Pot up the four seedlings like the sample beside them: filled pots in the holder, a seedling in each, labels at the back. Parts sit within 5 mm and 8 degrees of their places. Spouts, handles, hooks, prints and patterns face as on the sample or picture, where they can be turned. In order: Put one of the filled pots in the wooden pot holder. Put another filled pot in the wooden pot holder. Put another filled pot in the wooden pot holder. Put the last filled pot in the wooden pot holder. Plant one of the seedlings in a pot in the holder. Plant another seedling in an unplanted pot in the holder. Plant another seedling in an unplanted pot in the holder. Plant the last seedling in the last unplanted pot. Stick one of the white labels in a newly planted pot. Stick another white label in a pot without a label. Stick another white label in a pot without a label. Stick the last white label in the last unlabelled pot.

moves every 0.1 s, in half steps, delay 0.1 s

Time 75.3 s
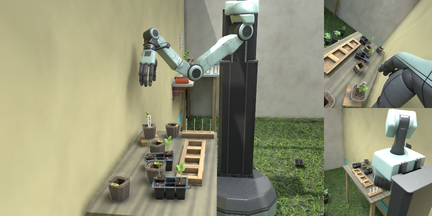C516 R485577657500600500483500401115t519487648i527625649m505626650r484626645e544577713

hold
R500494500
R500482500e500482500
R500466500e501466501
R501454501e500456500
R501448501e496452498
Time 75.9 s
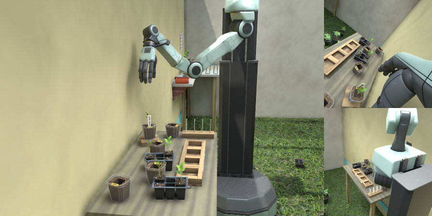C516 R485571657500600500483500401115t519487648i527625649m505626650r484626645e544570713

R500450500e496454498
R500460500e500460500
R500462500e501462501
R500460500e500460500
R500464500e501462501
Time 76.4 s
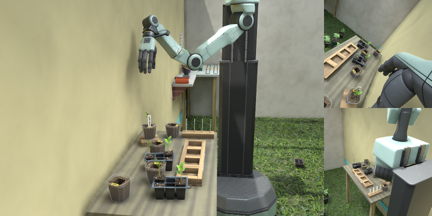C516 R485558657500600500483500401115t519487648i527625649m505626650r484626645e543558713

R501476499e505470503
R501490499
R500498500
hold
hold
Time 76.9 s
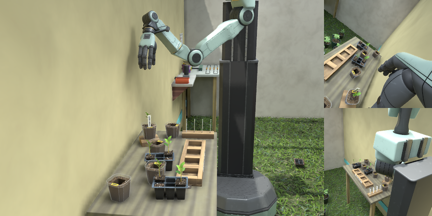C516 R485555657500600500483500401115t519487648i527625649m505626650r484626645e544555713

hold
hold
B500500504
B500500511
B500500520
B500500527
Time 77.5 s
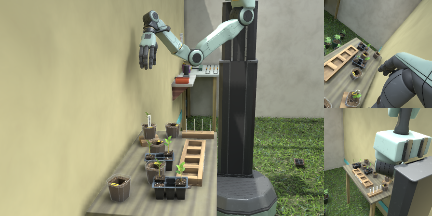C516 R488555653500600500486500401115t519487648i527625649m505626650r484626645e546555711

R503498497 B500500533
B500500539
R502500499 B500500545
R502500499 B500500550
B500500555
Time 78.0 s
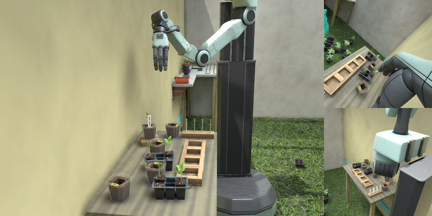C516 R508555632500600500502500400115t519487648i527625649m505626650r484626645e556555699

B500500559
B500500562
R503500501 B500500565
B500500566
B500500567
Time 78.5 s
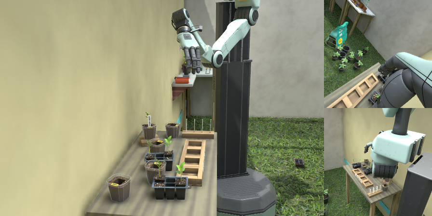C516 R544555608500600500526500403115t519487648i527625649m505626650r484626645e574555684

B500500567
B500500566
B500500564
R500498500 B500500562
B500500559
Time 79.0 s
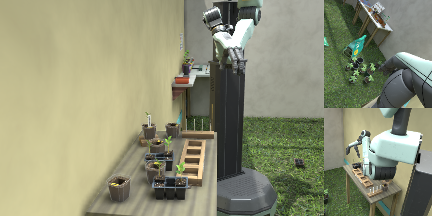C516 R582555594500600500547500412115t519487648i527625649m505626650r484626645e592555675

B500500555
B500500550
B500500544
R498500502 B500500538
B500500532
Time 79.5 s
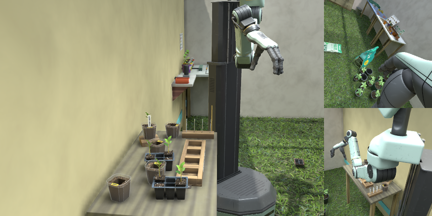C516 R618555588500600500564500423115t519487648i527625649m505626650r484626645e614555670

B500500526
R498500500 B500500519
B500500511
R496498499
hold
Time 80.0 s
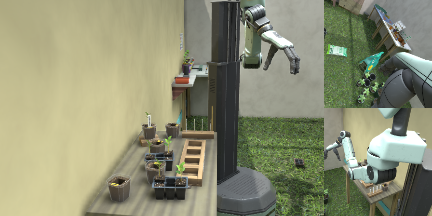C516 R629555588500600500569500427115t519487648i527625649m505626650r484626645e620554669

hold
hold
hold
hold
B503500497
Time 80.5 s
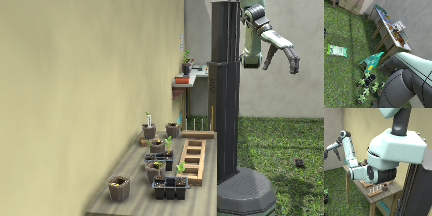C516 R629555588500600500569500427115t519487648i527625649m505626650r484626645e619554669

B508500493
B513500487
B518500482
B523500477
R498500498 B527499473
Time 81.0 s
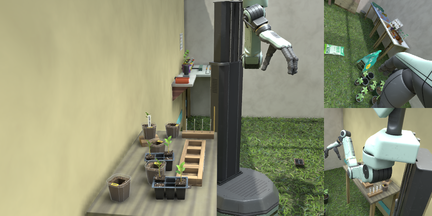C516 R625555582500600500565500424115t519487648i527625649m505626650r484626645e620554664

R498500500 B532499468
B536499465
B540499461
B544498456
B549498452
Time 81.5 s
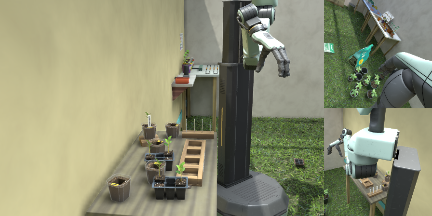C516 R613555570500600500555500416115t519487648i527625649m505626650r484626645e618554653

B552498450
B554497447
R498500498 B557497443
R496500500 B559497443
B561496441
